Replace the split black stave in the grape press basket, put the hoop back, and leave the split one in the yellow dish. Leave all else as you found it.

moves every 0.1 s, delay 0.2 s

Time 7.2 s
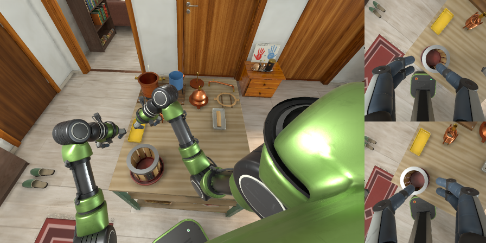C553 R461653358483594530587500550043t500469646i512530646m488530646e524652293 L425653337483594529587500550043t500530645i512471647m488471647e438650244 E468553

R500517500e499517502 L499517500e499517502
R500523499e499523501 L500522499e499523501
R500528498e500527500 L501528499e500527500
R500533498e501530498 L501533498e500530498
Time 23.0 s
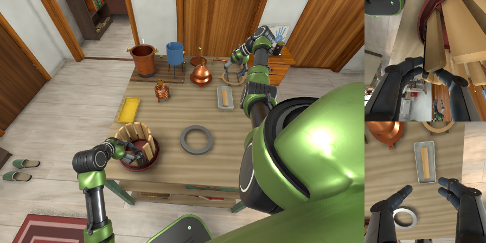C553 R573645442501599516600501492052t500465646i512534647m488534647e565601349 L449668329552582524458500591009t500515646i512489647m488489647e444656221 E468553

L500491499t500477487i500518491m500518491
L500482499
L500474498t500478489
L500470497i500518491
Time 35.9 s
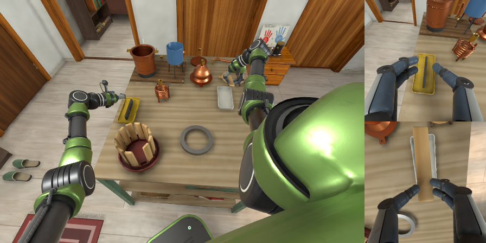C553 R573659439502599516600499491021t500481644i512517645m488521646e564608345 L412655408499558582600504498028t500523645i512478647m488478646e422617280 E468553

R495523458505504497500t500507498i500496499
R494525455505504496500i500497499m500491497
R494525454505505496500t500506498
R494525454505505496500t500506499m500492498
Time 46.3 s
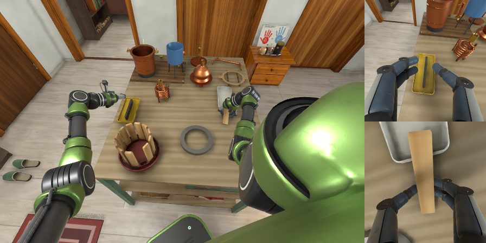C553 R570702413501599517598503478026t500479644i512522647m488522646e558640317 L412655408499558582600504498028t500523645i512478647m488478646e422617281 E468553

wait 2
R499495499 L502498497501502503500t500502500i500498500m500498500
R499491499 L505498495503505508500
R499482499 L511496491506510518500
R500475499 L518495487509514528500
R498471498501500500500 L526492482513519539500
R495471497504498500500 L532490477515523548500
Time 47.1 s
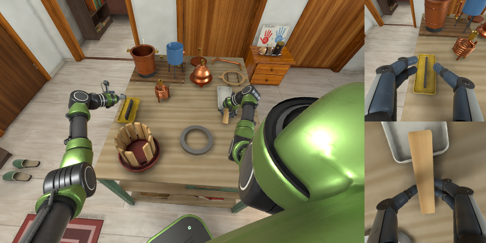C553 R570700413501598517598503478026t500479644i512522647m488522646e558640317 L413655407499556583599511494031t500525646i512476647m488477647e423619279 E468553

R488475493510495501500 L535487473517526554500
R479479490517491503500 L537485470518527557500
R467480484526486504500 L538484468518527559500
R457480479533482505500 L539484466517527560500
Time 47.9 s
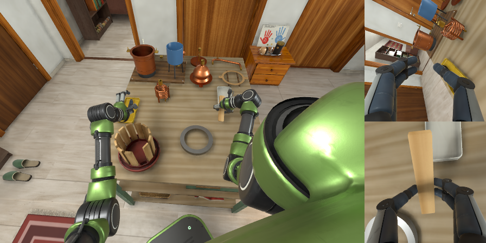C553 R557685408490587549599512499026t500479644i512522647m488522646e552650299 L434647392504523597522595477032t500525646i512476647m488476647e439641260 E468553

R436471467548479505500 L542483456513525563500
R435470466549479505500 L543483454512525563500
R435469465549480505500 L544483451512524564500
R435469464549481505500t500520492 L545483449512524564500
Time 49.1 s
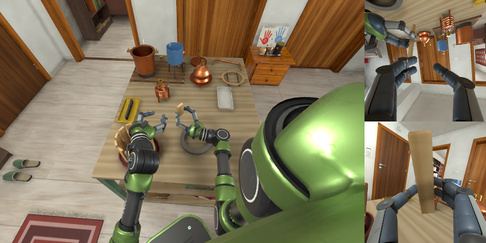C553 R496655379438464570579471555026t500479644i512522647m488522646e540657264 L475632352533536587414472543032t500525646i512476647m488476647e451656222 E468553

R486492491511496501500 L508498496502504511500
hold
R497498497
hold
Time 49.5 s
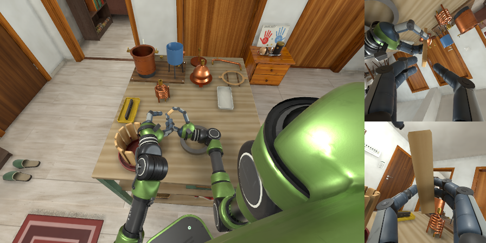C553 R486650373435446553576460552026t500479644i512522647m488522646e540657268 L482631349529541587431447549032t500525646i512476647m488476647e451656220 E468553

hold
hold
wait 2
R500499499
R500499500 L500500499
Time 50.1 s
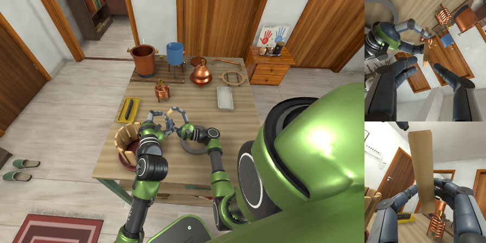C553 R486650373434445552575459552026t500479644i512522647m488522646e540657268 L482631349530541586432445549032t500525646i512476647m488476647e451656220 E468553

hold
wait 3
L501500501
L502502505
L504504512
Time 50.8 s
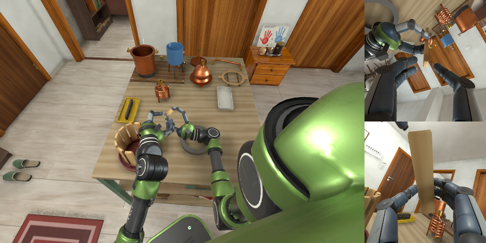C553 R486650373434445552575459552026t500479644i512522647m488522646e540657269 L482631349530541586432446549032t500525646i512476647m488476647e451656220 E468553

L506507518500500499500
L508509522
L508509523
L507508519
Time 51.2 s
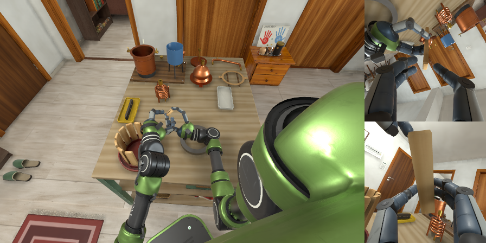C553 R486650373434445552575459552026t500479644i512522647m488522646e540657269 L483633354530541586432446549032t500525646i512476647m488476647e452656222 E468553

L505505514
R500499498 L503503507
hold
hold
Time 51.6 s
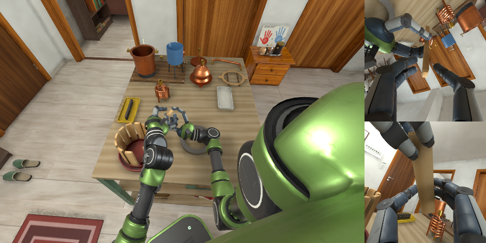C553 R486650373434445552575459552026t500479644i512522647m488522646e540657268 L485636360530541586431446549032t500525646i512476647m488476647e454655227 E468553

Lt500496500i500505500m500504500
Rt500519493i500479492m500480492 Lt500495500m500505500
Lt500495500i500505500m500505500
Lt500495500i500505500m500505500
Lt500495500i500505500m500505500
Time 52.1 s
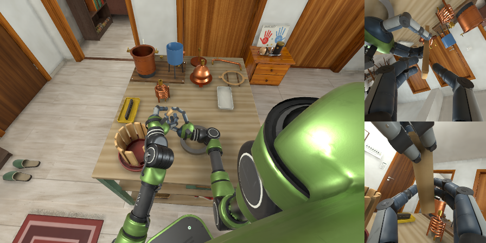C553 R486650373434445552575459552026t500479644i512522647m488522646e540657268 L486636360530540586431446549026t500522646i512479647m488479647e454655228 E468553

Lt500495500i500505500m500505500
Lt500495500i500506500m500505500
Lt500495500i500506500m500505500
Lt500495500i500506500m500505500
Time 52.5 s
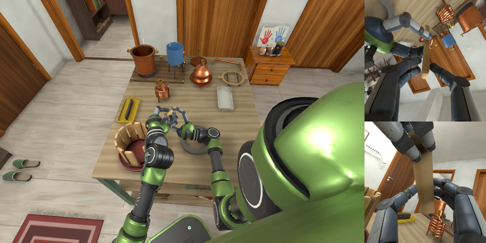C553 R486650373434445552575459552026t500478644i512521646m488521646e540657268 L486636360530540586431446549014t500516646i512485647m488485647e454655228 E468553

Lt500496498i500504498m500503499
Lt500487494i500510495m500509496
Lt500479488i500517491m500516492
Lt500477487i500519491m500518491
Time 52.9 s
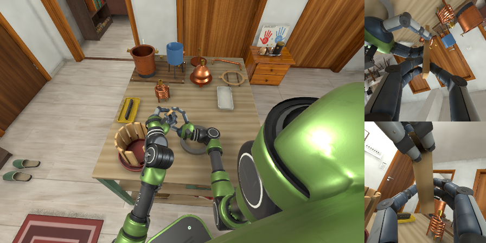C553 R486650373434445552575459552026t500478644i512521646m488521646e540657268 L486636360530541586431446549008t500513646i512488647m488488647e454655228 E468553

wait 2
Rt500510497i500490497m500490497 Li500519491
Rt500499500i500499500m500499500 L499499498500500500500
Rt500499500i500501500m500502500
Rt500498500i500503500m500503500
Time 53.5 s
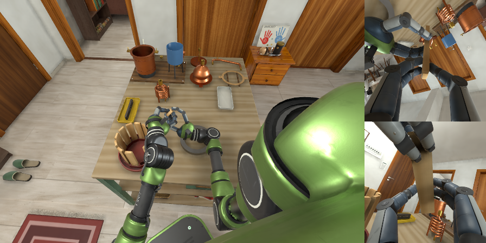C553 R486650373434445551575459552026t500478645i512521646m488521646e540657268 L486636360530541586432446549006t500512644i512489646m488488646e454655228 E468553

Rt500497500i500504500m500504500
Rt500495500i500506500m500505500 L500499499
Rt500495500
Rm500503500
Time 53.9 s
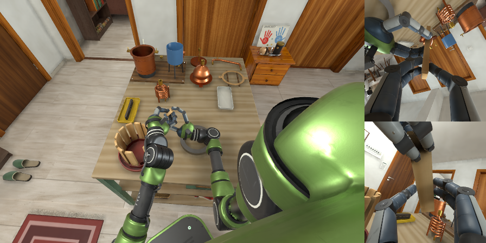C553 R486650373434445552575459552032t500475645i512524647m488524646e540657268 L486636360530541586432446549006t500511644i512489646m488488646e454655228 E468553

hold
Ri500501500
R501500498
R503502496t500500501
R508506492
R513510488m500501500
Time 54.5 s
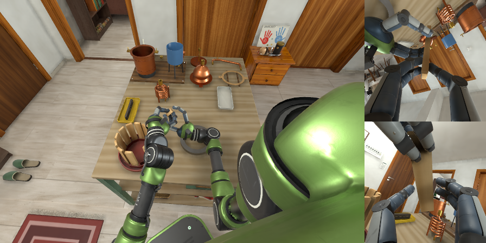C553 R486650373434445552575459552042t500470645i512529647m488529646e540657268 L486636360530541586432446549006t500511644i512489646m488488646e454655228 E468553

R518514487497501499500 L499499497
R521517488492502498500 L499500496499500500500
R523518492485504496500 L496503491496501499500
R526520497477507494500 L492507484491502499500
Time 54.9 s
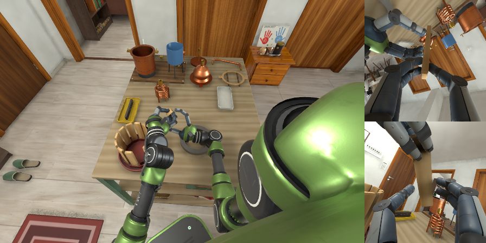C553 R489653370434445552575459552042t500470646i512529647m488529646e540657266 L486636360530541586432446549006t500511644i512489646m488488646e454655228 E468553

R530523501469510493500 L485513473485504498500t500479489m500519491
R534527504461513492500 L479519461479506498500
R537529505457515491500 L473525451473509498500
R538530505454517491500 L469528443468512498500
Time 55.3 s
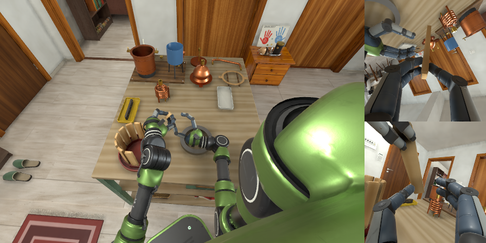C553 R497659369435461566576466555043t500470646i512529647m488530646e540657258 L484638357532547582432451554006t500511644i512489646m488488646e453655226 E468553

R539530503454518492500 L464530440466515498500
R539530502454520493500 L458529442466516499500
R539529499454521493500 L453527449470516501500
R538528496455523493500 L451522459475514504500
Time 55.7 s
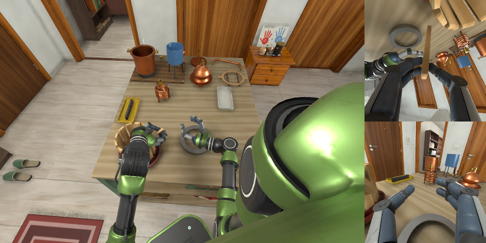C553 R509670372446504584583485554043t500470646i512529647m488530646e537656251 L475647341541568561437473573006t500511644i512489646m488488646e449656220 E468553

R538525493456525493500 L454518470482512505500
R538523490457527494500 L462513481487508506500
R537521488458529494500 L473508489492505505500
R536519486459531495500 L484504494
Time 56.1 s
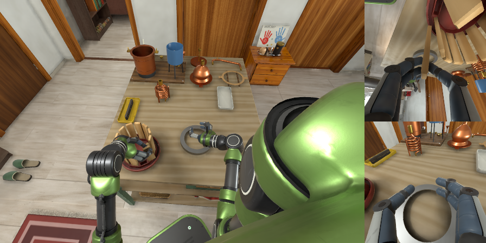C553 R521680372467549581593501537043t500470646i512529647m488530646e536655249 L461655326546583532450495587006t500511644i512489646m488488646e447656220 E468553

R532516486462531496500
R528513486466529497500
R522510488473524498500
R515507491481518498500
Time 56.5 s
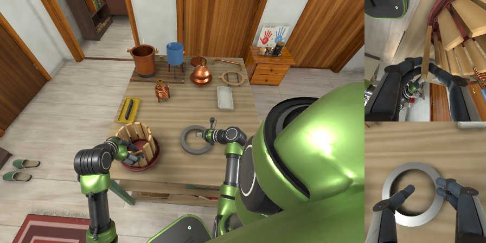C553 R533688368493581558600504505043t500470646i512529647m488530646e538656253 L454658323544586524454499589006t500511644i512489646m488488646e446656222 E468553

R510504494488511499500
R505502496494506499500
hold
Lt500480490i500520490
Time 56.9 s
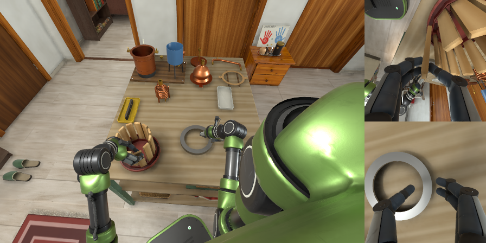C553 R539691364506593536598501482043t500470646i512529647m488530646e539657258 L453658323544587524454499589006t500511644i512489646m488488646e445656222 E468553

hold
hold
L499500501
L498500504499501499500
L495501510498502499500
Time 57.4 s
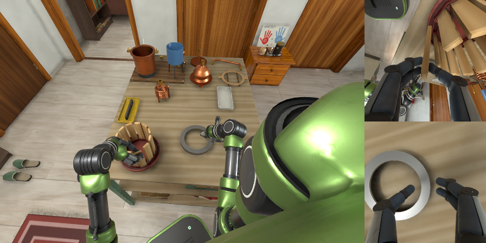C553 R540691364507594533598500480043t500470646i512529647m488530646e539657258 L453658323544587524454499589006t500511644i512489646m488488646e445656222 E468553

L493501515496503498500
L492502518496503498500
L492502517496503498500
L494503512
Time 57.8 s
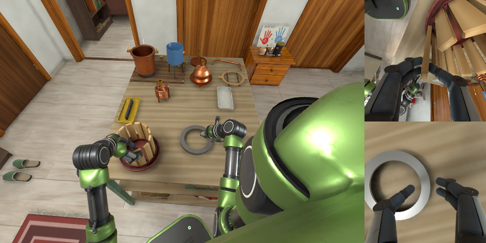C553 R540691364507594534598500480043t500470646i512529647m488530646e539657258 L452658326546587521456502590006t500511644i512489646m488488646e445656225 E468553

L496504507
L498508502
L499511500500500500500
L500515499
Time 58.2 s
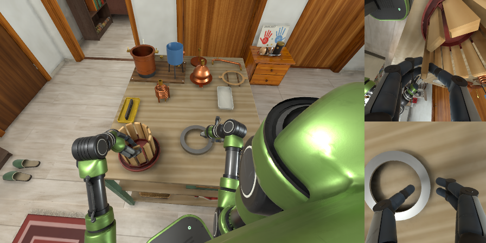C553 R540691364507594533598500480043t500470646i512529647m488530646e539657258 L450660330547586517458505591006t500511644i512489646m488488646e443654231 E468553

L500517499
L500517499
L500516498
L500512499
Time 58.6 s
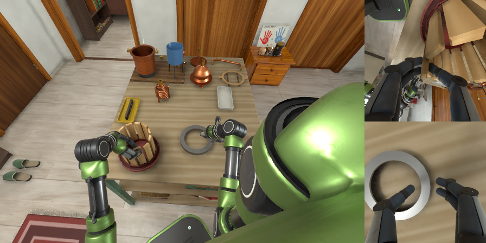C553 R540691364507594533598500480043t500470646i512529647m488530646e539657258 L450664331547586517458505591006t500511644i512489646m488488646e443655230 E468553

L500508499
L500505499
hold
hold
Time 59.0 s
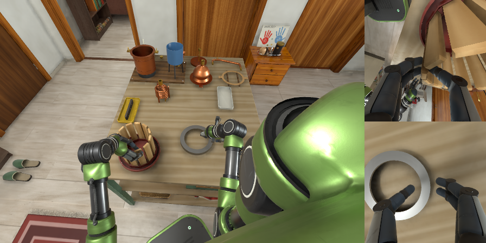C553 R540691364507594534598500480043t500470646i512529647m488530646e539657258 L450668331547586517458505591006t500511644i512489646m488488646e444655228 E468553

hold
L500500499t500490496i500511496m500510496
Lt500501500i500501500m500501500
Lt500501500i500499500m500499500
Lt500502500i500497500m500497500
Lt500503500i500496500m500496500
